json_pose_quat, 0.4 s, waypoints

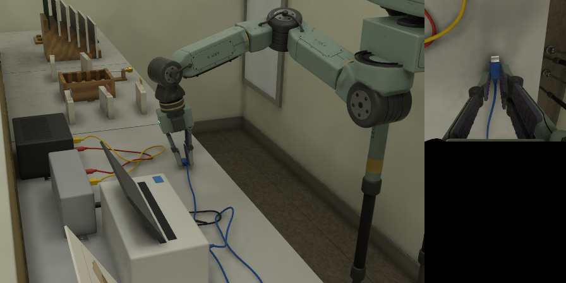R 614 -280 24, -19 1 -98, -98 8 19, 15. Base. Camera 1025 1044 666, -32 -86 -39, -94 34 1
{"arm": {"position": [0.614, -0.280, 0.024], "rotation": [0.065, 0.676, -0.731, -0.068], "gripper": 0.015}, "base": [0.000, 0.000, 0.000]}

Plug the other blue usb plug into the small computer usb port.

{"arm": {"position": [0.614, -0.280, 0.065], "rotation": [0.022, 0.679, -0.734, -0.024], "gripper": 0.000}}
